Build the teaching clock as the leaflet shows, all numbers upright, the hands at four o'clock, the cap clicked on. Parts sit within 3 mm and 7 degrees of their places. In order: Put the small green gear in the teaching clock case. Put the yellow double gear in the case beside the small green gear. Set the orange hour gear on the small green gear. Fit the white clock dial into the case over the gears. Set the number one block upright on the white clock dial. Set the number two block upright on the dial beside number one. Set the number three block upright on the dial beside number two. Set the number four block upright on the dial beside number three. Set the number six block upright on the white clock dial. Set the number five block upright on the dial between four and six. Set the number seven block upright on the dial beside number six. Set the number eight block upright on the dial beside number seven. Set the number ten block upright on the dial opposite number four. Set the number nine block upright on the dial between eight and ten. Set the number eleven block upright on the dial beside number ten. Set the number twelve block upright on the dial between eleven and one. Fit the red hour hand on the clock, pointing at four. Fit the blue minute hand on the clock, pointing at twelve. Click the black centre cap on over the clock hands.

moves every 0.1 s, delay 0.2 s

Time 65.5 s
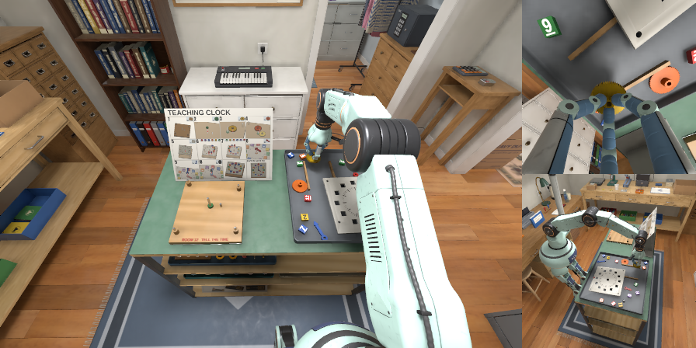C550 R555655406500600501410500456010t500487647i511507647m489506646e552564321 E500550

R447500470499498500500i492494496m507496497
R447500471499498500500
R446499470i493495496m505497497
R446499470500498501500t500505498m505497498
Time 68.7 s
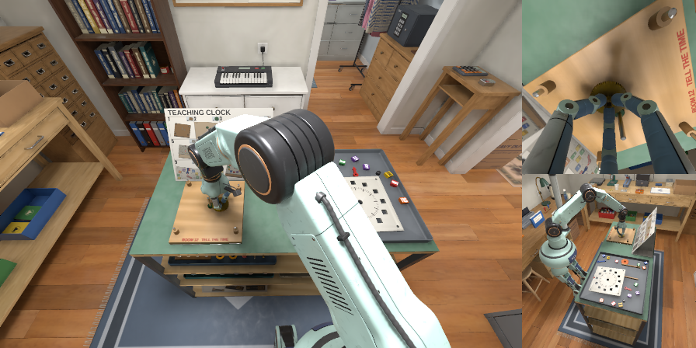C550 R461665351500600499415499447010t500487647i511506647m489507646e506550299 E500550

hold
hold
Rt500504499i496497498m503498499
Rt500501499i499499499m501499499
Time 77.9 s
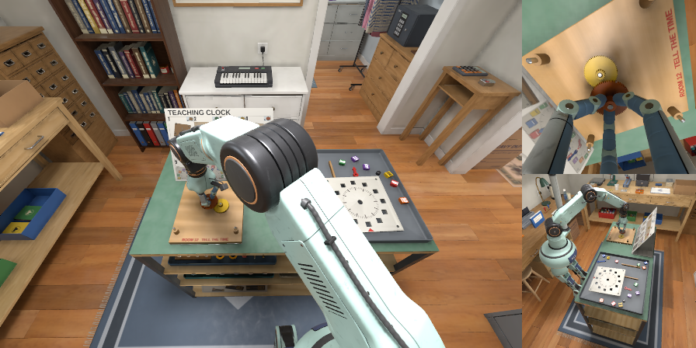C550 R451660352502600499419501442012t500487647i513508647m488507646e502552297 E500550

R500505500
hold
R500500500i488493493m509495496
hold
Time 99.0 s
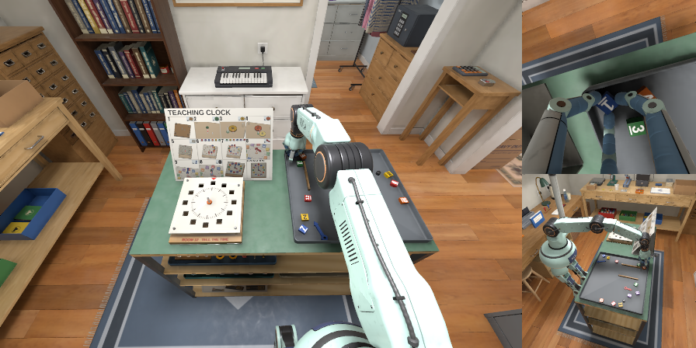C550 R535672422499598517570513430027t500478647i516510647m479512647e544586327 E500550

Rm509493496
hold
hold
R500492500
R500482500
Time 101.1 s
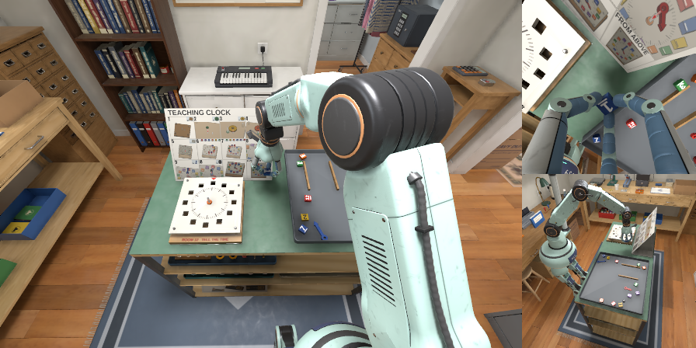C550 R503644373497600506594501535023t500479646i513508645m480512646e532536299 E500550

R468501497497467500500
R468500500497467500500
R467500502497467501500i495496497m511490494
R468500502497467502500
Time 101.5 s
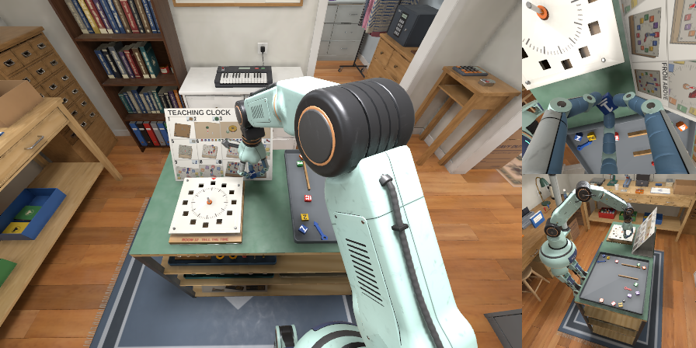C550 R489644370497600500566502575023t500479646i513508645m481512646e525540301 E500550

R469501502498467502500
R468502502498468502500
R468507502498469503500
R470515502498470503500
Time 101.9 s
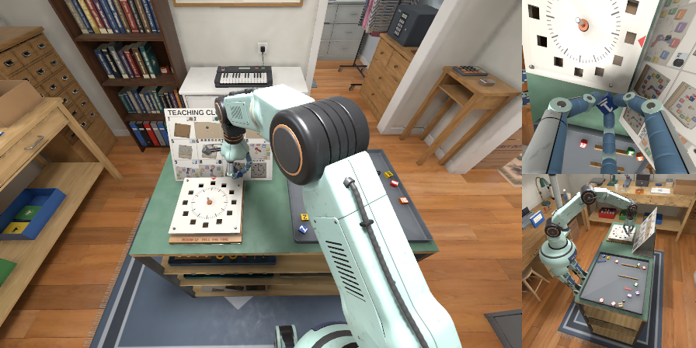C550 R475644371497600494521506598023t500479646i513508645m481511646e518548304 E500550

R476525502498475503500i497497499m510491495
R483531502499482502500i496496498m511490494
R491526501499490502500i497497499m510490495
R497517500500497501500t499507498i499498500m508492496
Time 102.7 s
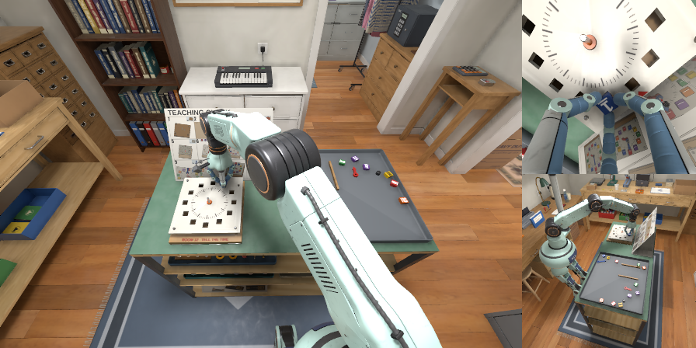C550 R461659372496599489474510596024t500479647i514508646m481511646e508566310 E500550

hold
R500500500500497500500
R500500500501494501500
R500501500501492501500
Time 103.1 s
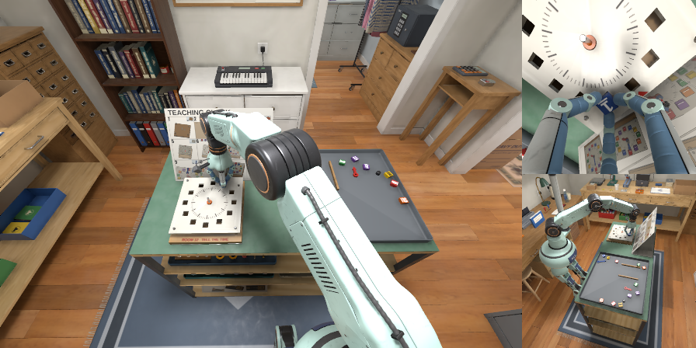C550 R461659372496599489474509596024t500479647i514508646m481511646e508566310 E500550

R500501499501491500500
R499503499501494500500
R499504500
R500505500
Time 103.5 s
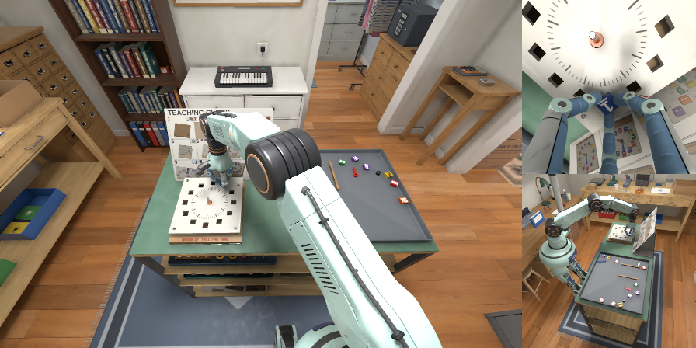C550 R461659372496599490463508593024t500479647i514508646m481511646e508565310 E500550

R500505500
hold
hold
hold
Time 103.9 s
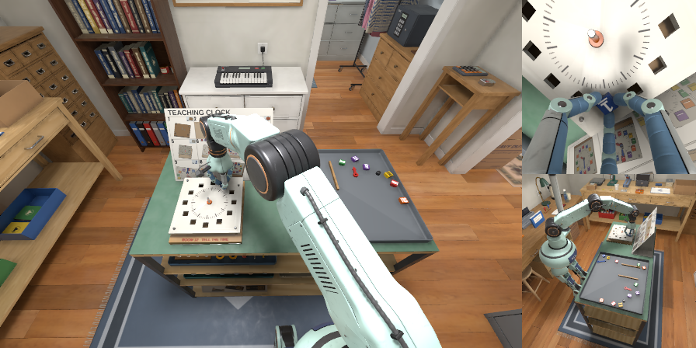C550 R461661372496599490462508592024t500479647i514508646m481511646e507566310 E500550

Rt500506497i499499499m506494497
Rt500502499i499500500m502498499
Rt500499500i501501500m499500500
Rt500497500i503502500m497501500
Rt500495500i505502500m496502500
Rt500494500i508504501m494503500
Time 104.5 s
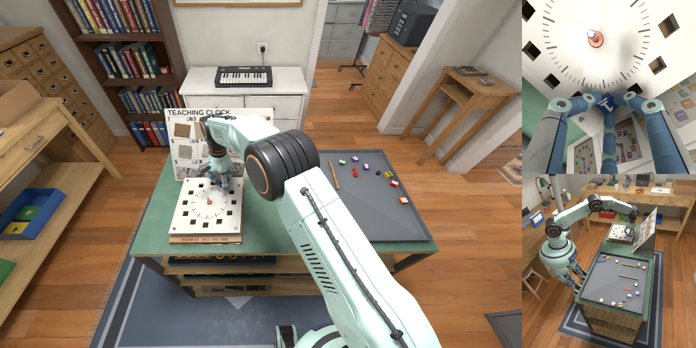C550 R461661372496599490462507592025t500478647i514508646m480512647e507566310 E500550

Rt500497500m494503500
hold
R500499500i502502500m496502500
R500492500
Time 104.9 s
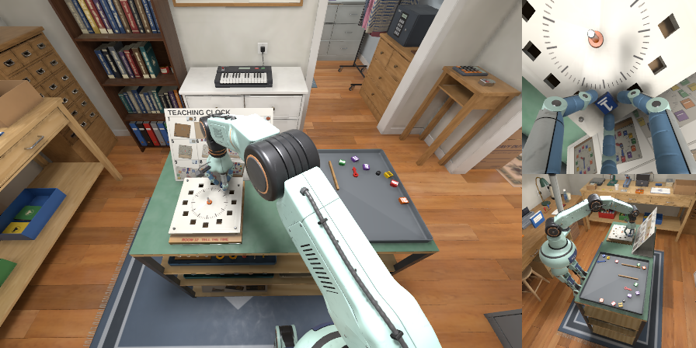C550 R461661372496599490462507592038t500472647i521512646m476514646e507566310 E500550

R503484499m501499501
R518481493500502499500m504498500
R536483486500504499500
R550489480500506499500m503498500
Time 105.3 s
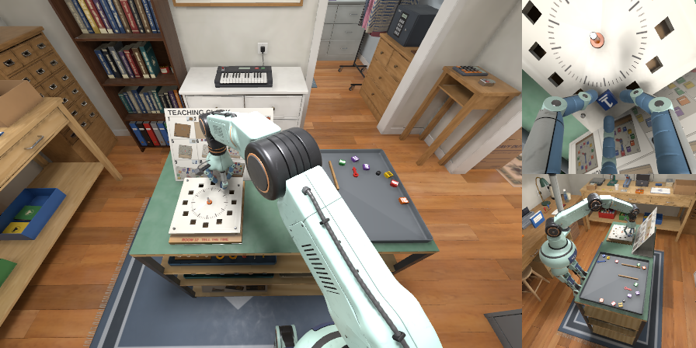C550 R462658371496599490462507592042t500473647i523513646m472516646e508564309 E500550

R555496478499507498500
R558500477499508498500
R559501477500508498500
R558500477500507497500
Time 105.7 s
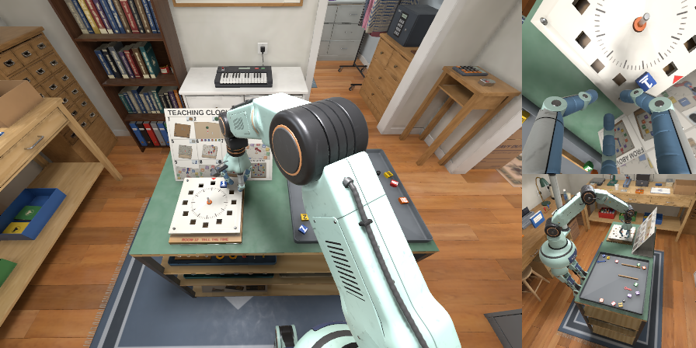C550 R481653364497600491470508595039t500473647i523513646m476514647e519546304 E500550

R559500477499507497500
R560500477499508498500
R559500477500508498500
R558502477500508497500
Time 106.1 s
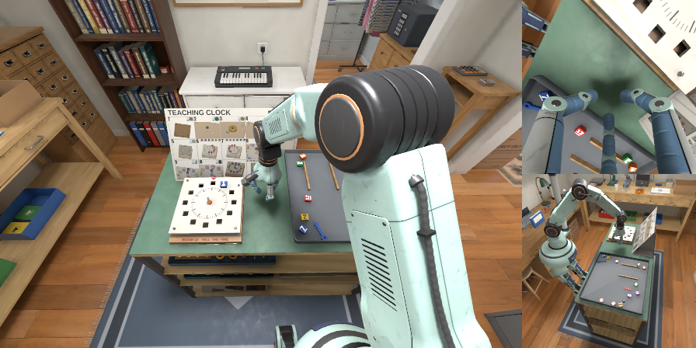C550 R507653354499600491481508598038t500473647i523513646m476513647e532534297 E500550

R555507478499507497500
R542518483499505498500
R526528490500503499500
R512526496
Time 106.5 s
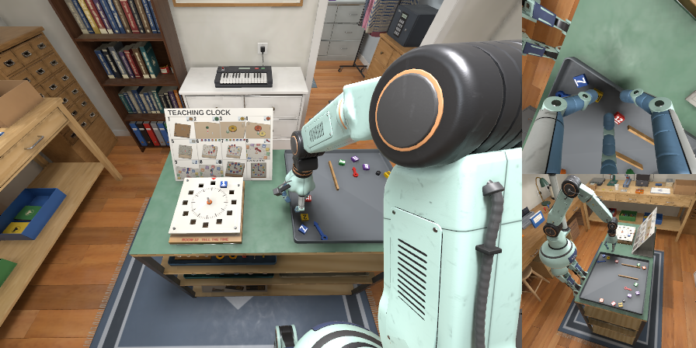C550 R532654344500600492493508599038t500473647i523513646m476513647e543527292 E500550

R503516500500501499500
R500508500
R500503500
hold
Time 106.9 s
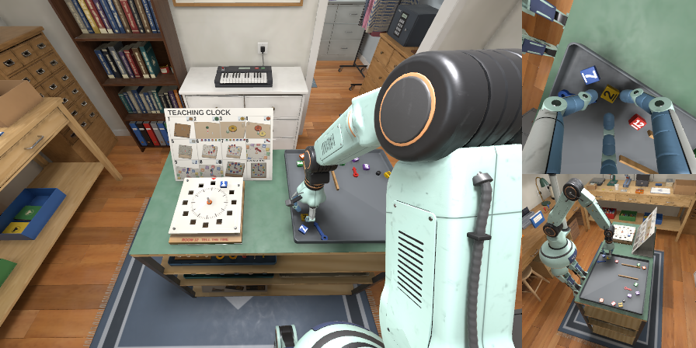C550 R540664341500600491496509600038t500473647i523513646m476513647e546530296 E500550

hold
R500507500500499500500
R500514499500498500500
R501516500
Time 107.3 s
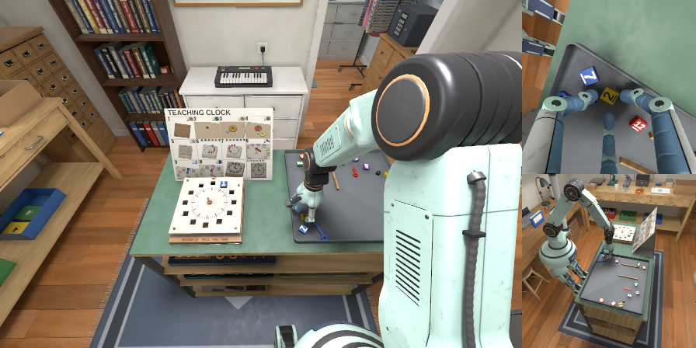C550 R540665341501600492497508600038t500473647i523513646m476513647e546531297 E500550

R501512500
R500507500
hold
hold
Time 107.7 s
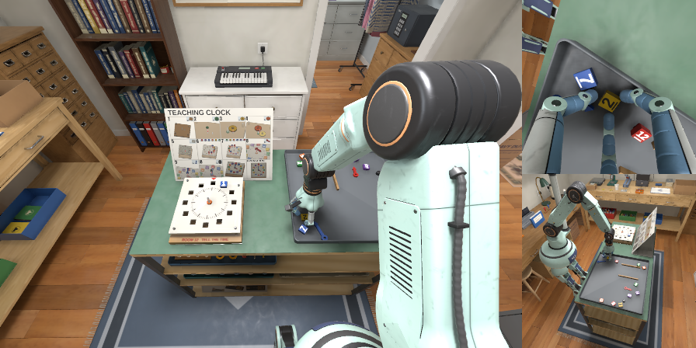C550 R540671341501600491495509599038t500473647i523513646m476513647e545534300 E500550

Rt500506500i496498501m505498500
Ri496498500
Rt500506500i496497500m505497500
Rt500506500i495497500m505497500
Rt500506500i499500500m500500499
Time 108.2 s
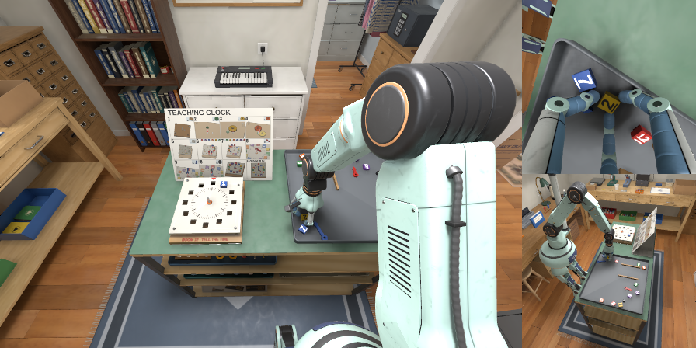C550 R540671341501600492495508600032t500477647i521512647m479512647e545534301 E500550

Rt500502499i497498499m503498499
Rt500505497i492496496m508496496
R500500500t500506496i488493494m513493494
Rt500507496i487494494m513493494
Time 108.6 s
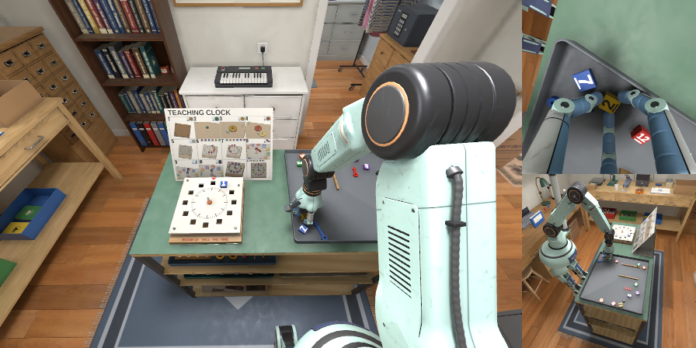C550 R540671341501600492495508600027t500482647i520512647m480511647e545534301 E500550

hold
Rm512495495
Rt500506498
hold
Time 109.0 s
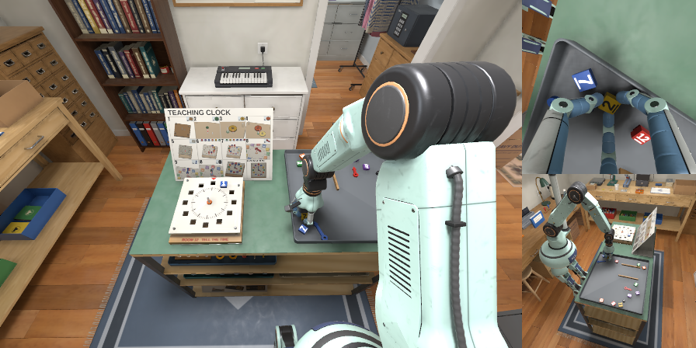C550 R540671341501600492495508600024t500482646i519510646m481510646e545534301 E500550

R500499500
R500492500
R500483500500499500500
R497470500500496500500
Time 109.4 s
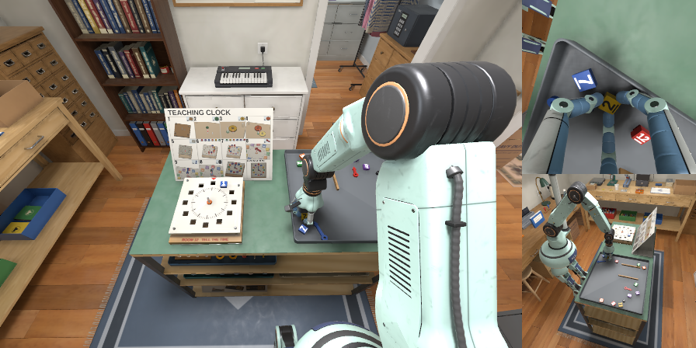C550 R540671341501600492495508600024t500482646i519510646m482510646e545534300 E500550

R492461501500491501500
R484467505500480502500i487496495m513496495
R478482508500471502500
R474492510501467502500
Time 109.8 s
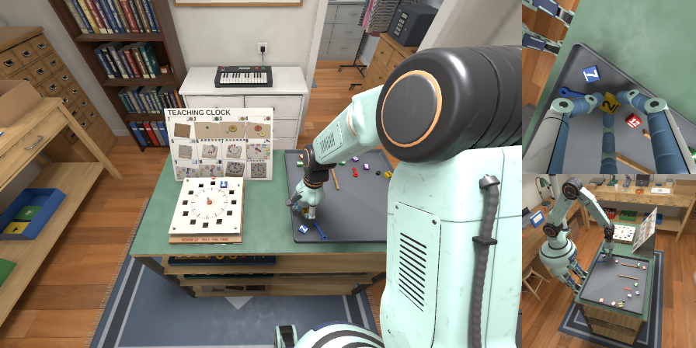C550 R538659341501600492488508599024t500482646i519510646m482510646e545528293 E500550

R473496509501465503500
R474498508501466503500
R473500508501466503500
R473500509501466502500t500505498i486496494
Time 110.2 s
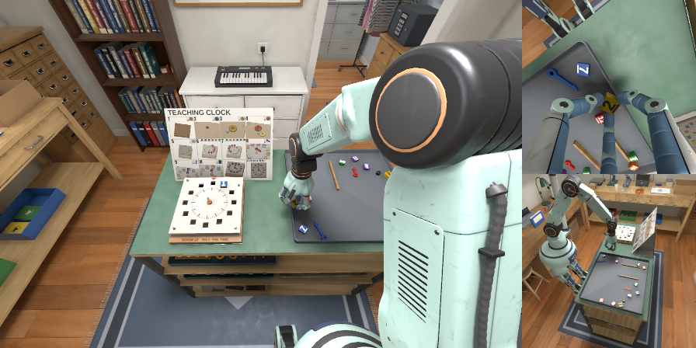C550 R528654345501600494444506582024t500483646i519510647m482511646e541527291 E500550

R473500509501466502500
R474500508501467502500
R474500509501466502500
R474500509501466502500
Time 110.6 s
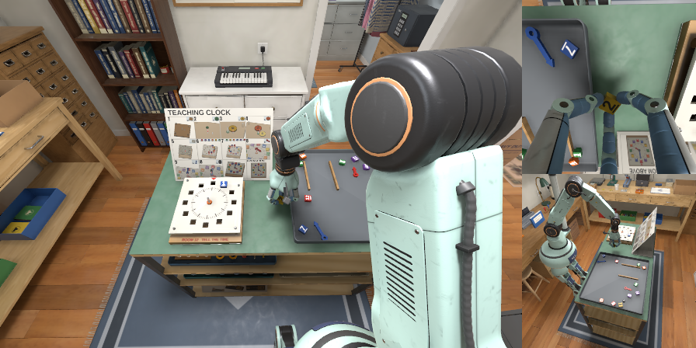C550 R516654349501600495410503544024t500483646i518511647m482511646e536529293 E500550

R474500508502466502500
R474500509502466501500
R474500509502466501500
R474500509501466501500t500504498m514497494
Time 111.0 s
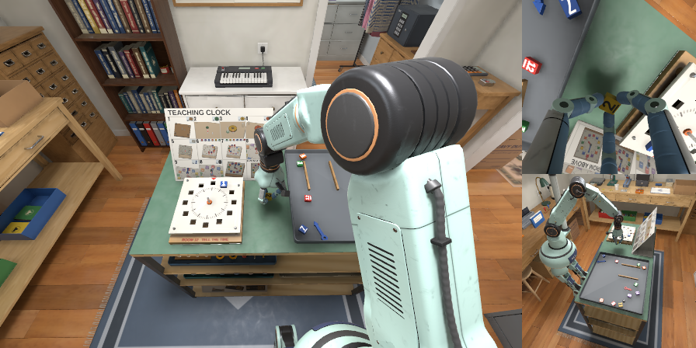C550 R504654352500600497400500493024t500483646i518511646m481511646e531532295 E500550

R474500508501466501500
R474500508502467501500
R474499509502467501500m513496495
R473500509502466500500i486496494
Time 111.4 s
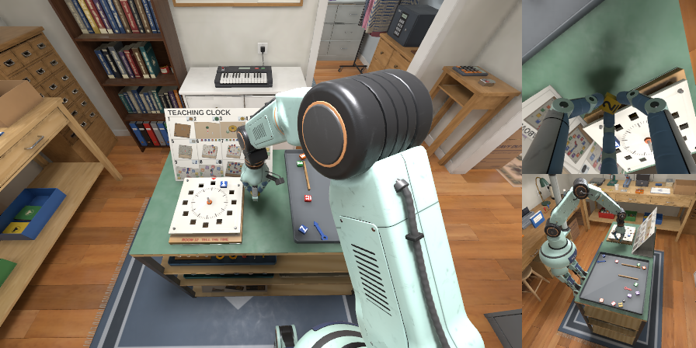C550 R494654356500600498414499450024t500483646i518511647m482511646e525536297 E500550

R473500509502466500500
R474500508502466500500
R476501508502467500500t500503499
R478504507501471500500
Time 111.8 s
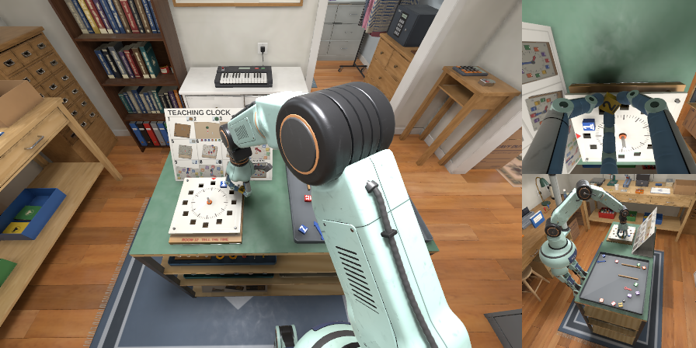C550 R481654360500600501455501411024t500483646i518511647m482511647e519541298 E500550

R483509506501478500500
R489512504501487500500
R495512502501494500500
R499508500
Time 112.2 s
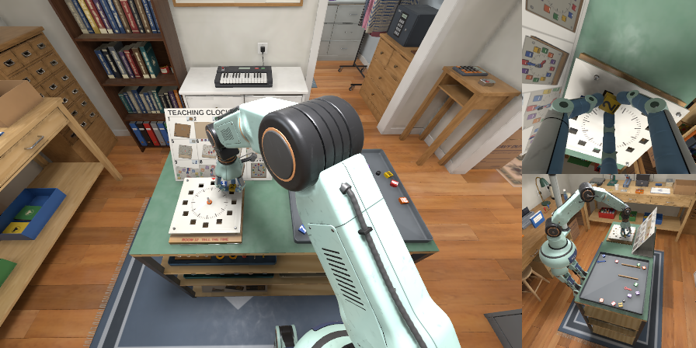C550 R472656363499600502497502400024t500483646i518511646m482511647e514546301 E500550

Ri486497494
hold
Rt500503499m514497494
hold
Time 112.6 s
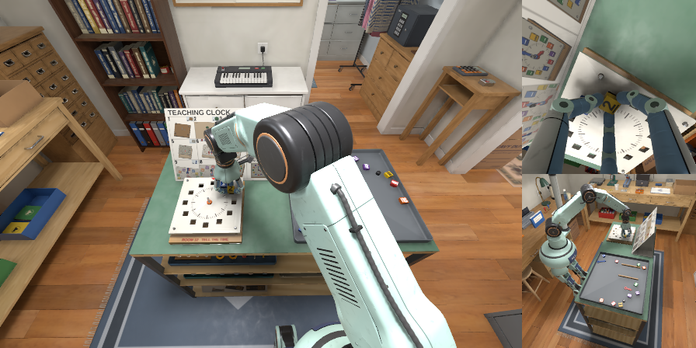C550 R470659363499600503503503400024t500483646i518511646m482511647e512548302 E500550

R501502500500500501500
R501504499
R500505499
R500506500
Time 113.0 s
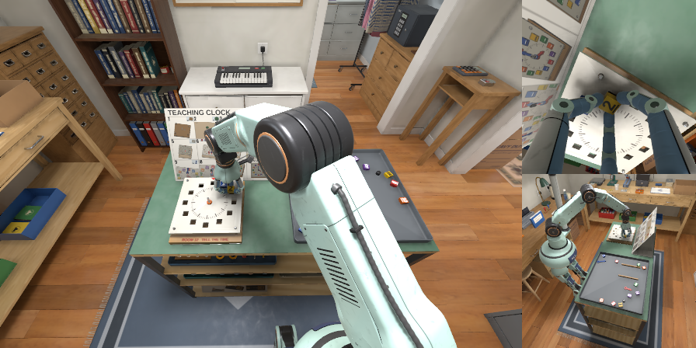C550 R470659363498600503502503400024t500482646i518511646m482511646e513548302 E500550

hold
Ri486496494
hold
hold
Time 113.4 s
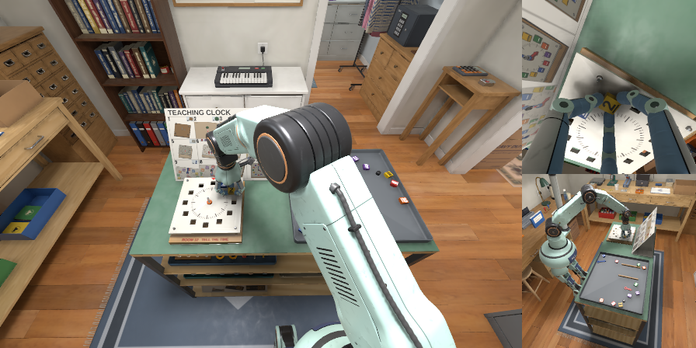C550 R471662363498600503502503400024t500482646i518511646m482511646e512549302 E500550

Rt500501499i493498497m507499497
Rt500501500i499500500m501500500
Rt500498500i502501500m498501500
Rt500496500i503502500m497502500
Rt500495500i504502500m497502500
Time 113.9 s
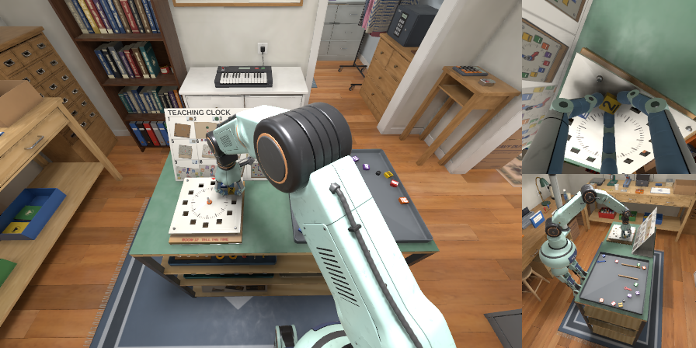C550 R471661363498600503502503400026t500482646i519511647m481511647e512549302 E500550

hold
Rt500496500i501501500
hold
R500496500t500497500
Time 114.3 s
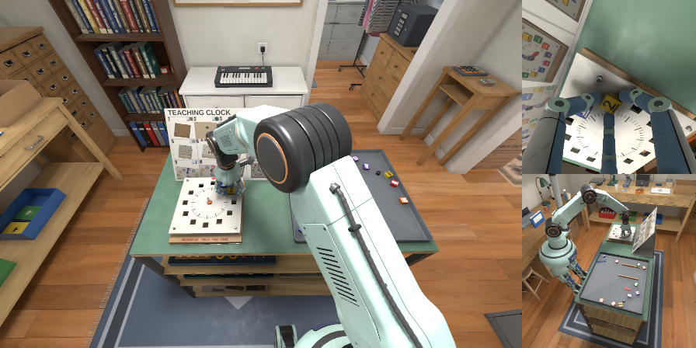C550 R471661363498600503502503400034t500477646i522513647m478513647e512549302 E500550

R500488500i501500500
R505482501500506500500
R515480504499516501500
R524485507499525501500
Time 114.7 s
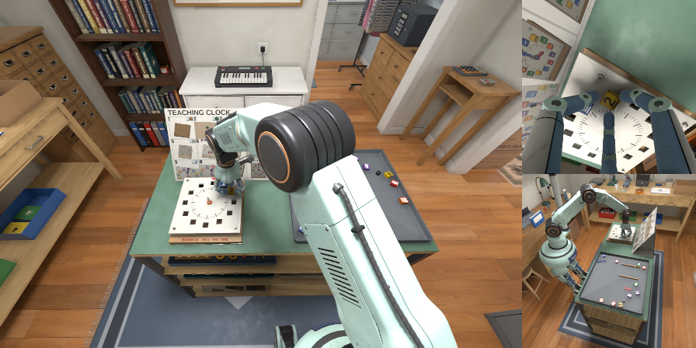C550 R471658363498600503501503400037t500474646i523513647m477513647e513548301 E500550

R529493509499531501500
R531499509499534500500
R532500509499535500500m499500500
R531500509499534500500
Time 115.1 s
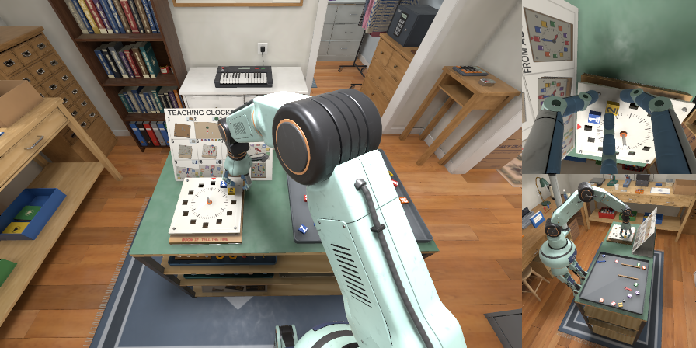C550 R481653367498600503462502408037t500474646i524513647m477513647e519543301 E500550

R532500511499535501500
R532500513499534501500
R533500516499534500500
R531500518499534500500
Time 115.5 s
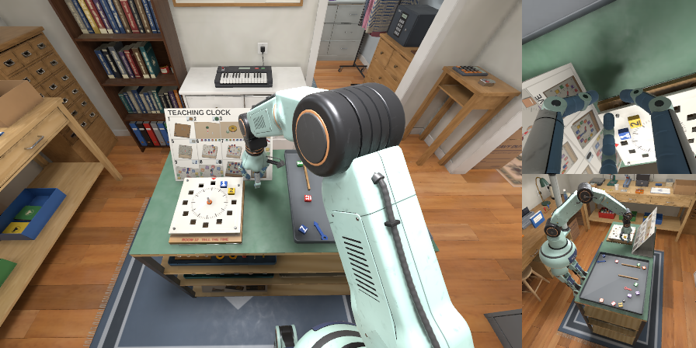C550 R495653371498600502420500439038t500474646i524513647m476513647e525542303 E500550

R531501519499534500500
R532501522499534500500
R532500524500534500500
R531500526500534500500
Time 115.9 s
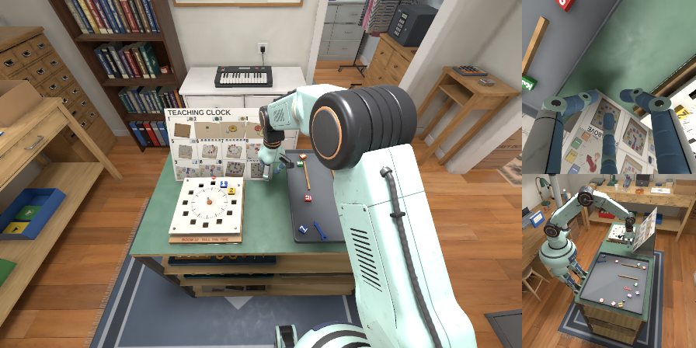C550 R509653379499600501401499488038t500474646i524513647m476513647e532544307 E500550

R532500529499535500500
R532500530499534499500
R532500531500534499500
R532502531500534500500
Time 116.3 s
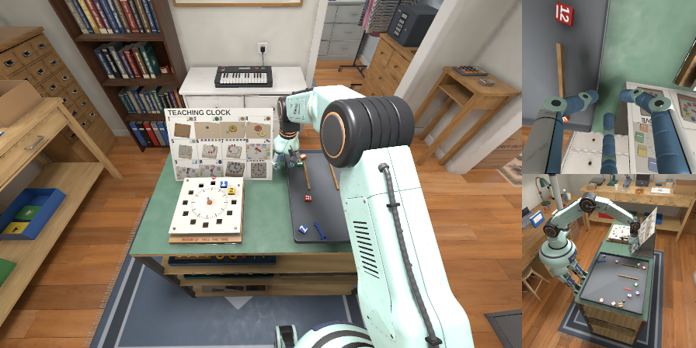C550 R521653390499600500405499533038t500474646i524513647m476513647e538551313 E500550

R531506530500533500500
R526514526500528499500
R518525519501520499500
R510528511501512500500
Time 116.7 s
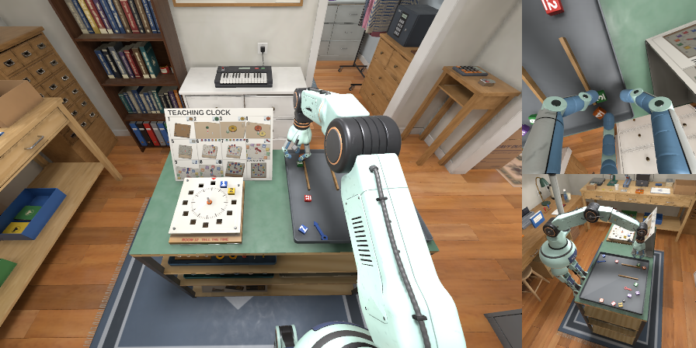C550 R537655405500600499438500579038t500474646i524513647m476513647e544565321 E500550

R504521505
R501512501
hold
hold
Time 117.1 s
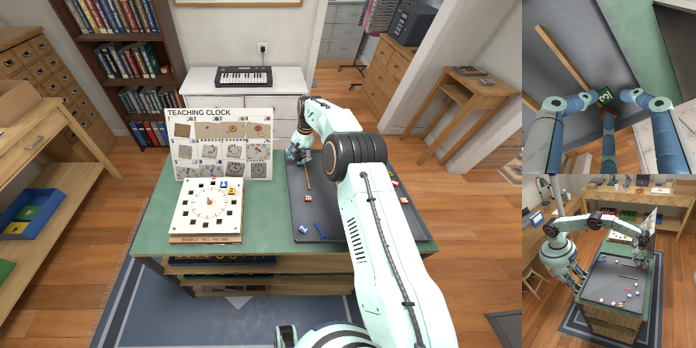C550 R541665409500600500451500587038t500474646i524513647m476513647e546577326 E500550

hold
hold
R499507501500499500500
R499515501500498500500
R499517501
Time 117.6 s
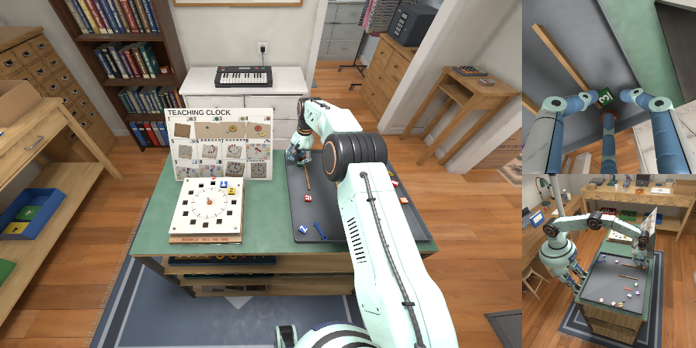C550 R541665409500600500451500587038t500474646i524513647m476513647e546577326 E500550

R500511500
R500506499
R500502500
hold
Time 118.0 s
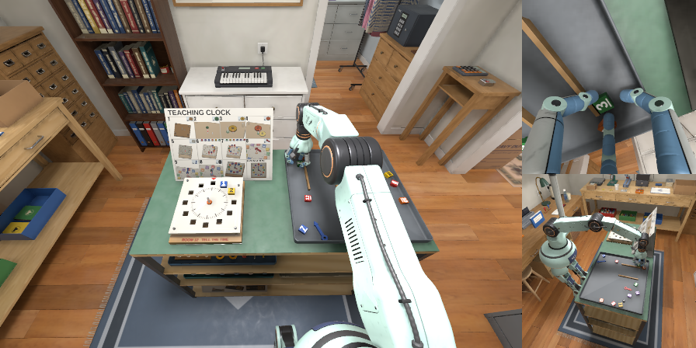C550 R540671409500600500449500586038t500474646i524513647m476513647e546581327 E500550

Rt500504501i495498500m505498500
hold
Rt500504500i495498500m505497500
Rt500506500i495497500m505497500
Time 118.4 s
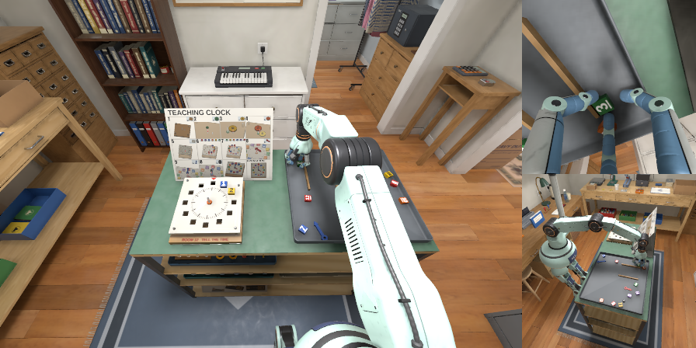C550 R540672409500600500449500586036t500474646i523513647m477513647e546581327 E500550

Rt500501500i495497500m501499500
hold
Rt500500499i495497500m500499499
Ri495497500
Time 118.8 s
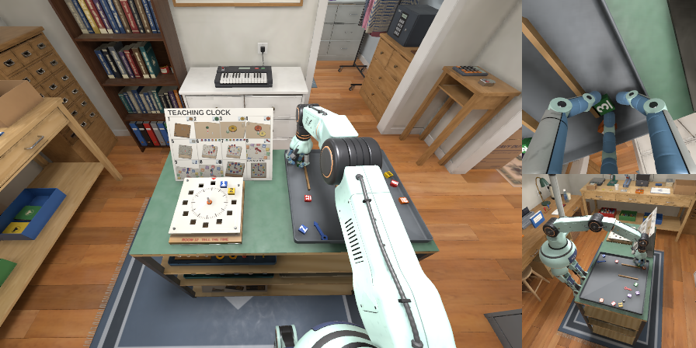C550 R540672409500600500449500586027t500478648i517510647m481512648e546581327 E500550

Ri495497500
Ri495497499
Ri495497500
Ri495497500
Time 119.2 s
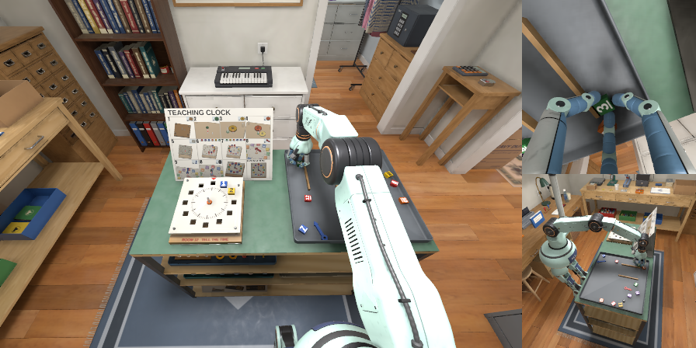C550 R540672409500600500449500586024t500477647i511507647m480512647e546581327 E500550

Rt500502499i499499499m503498499
Rt500506498i496497496m507496497
Rt500509497i492496494m511493495
Rt500510496i490495494m512492494
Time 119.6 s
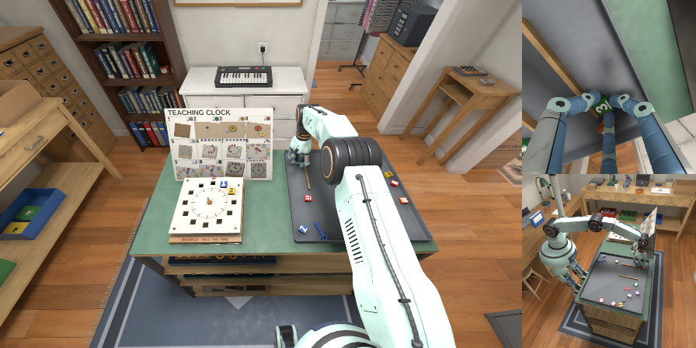C550 R540672409500600500449500586021t500477647i508505647m480512647e546581327 E500550

Ri491495495
hold
hold
R500493500
